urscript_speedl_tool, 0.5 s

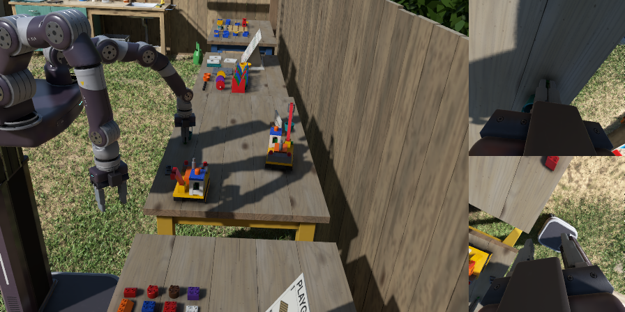R -330 696 1019, 0 100 1, -75 0 -66, 56. L -201 849 1794, 0 100 0, -98 0 -21, 6. Base. Camera 1677, 2 46 89, 100 -4 0

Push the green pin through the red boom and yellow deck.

speedl(in_tool([0.000, 0.000, 0.000, 0.00, 0.00, 0.00]), a=5) # right
rq_move(104) # right
speedl(in_tool([0.040, 0.002, -0.127, 0.00, 0.00, 0.00]), a=5) # left
rq_move(255) # left
set_base([0.000, 0.000, 0.000])
